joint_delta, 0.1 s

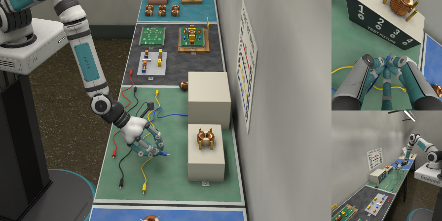R joints 22 52 108 -49 -32 129, 681 -145 67, 71 14 -69, -3 -97 -23, 10, tips 0 -13 145, 10 -4 145, 7 10 145, -7 11 145, -12 -5 145. Torso joints 777. Base. Camera 1148 -1272 1037, -30 78 -55, 94 35 -1

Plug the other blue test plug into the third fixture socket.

R504529440366496577497t500501499i498501500m499499500r501497499l501502499 B500500500
